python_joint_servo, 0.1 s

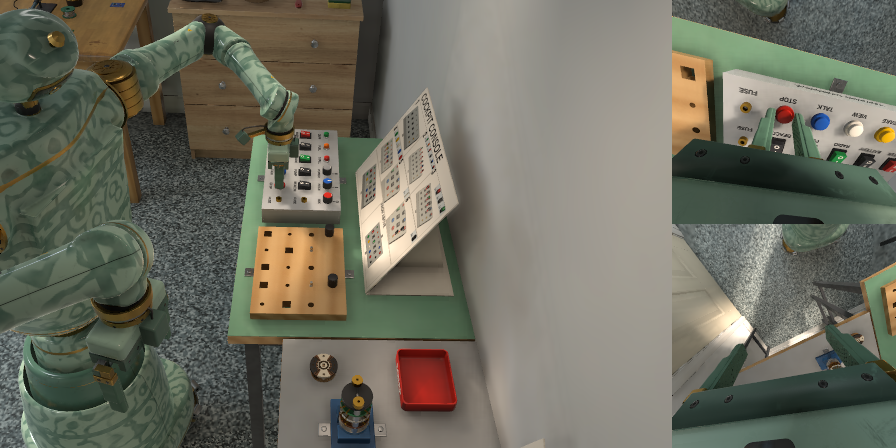R joints 147 59 -120 111 -103 116 -172, 424 -308 260, 0 0 -100, 0 100 0, 110. L joints 103 82 -105 122 114 -97 87, 380 384 46, -1 1 -100, -28 96 1, 25. Torso joints 297. Base. Camera 763 -707 969, -16 72 -68, 96 26 5
right.servo_j([2.568, 1.033, -2.086, 1.931, -1.791, 2.026, -3.010])
right.gripper.move(0.110)
left.servo_j([1.795, 1.429, -1.826, 2.135, 1.996, -1.701, 1.515])
left.gripper.move(0.025)
torso.move(0.297)
base.move(0.000, 0.000, 0.000)

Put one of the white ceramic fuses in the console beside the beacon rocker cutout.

right.servo_j([2.568, 1.034, -2.087, 1.931, -1.792, 2.027, -3.011])
left.servo_j([1.800, 1.419, -1.823, 2.131, 2.007, -1.711, 1.524])
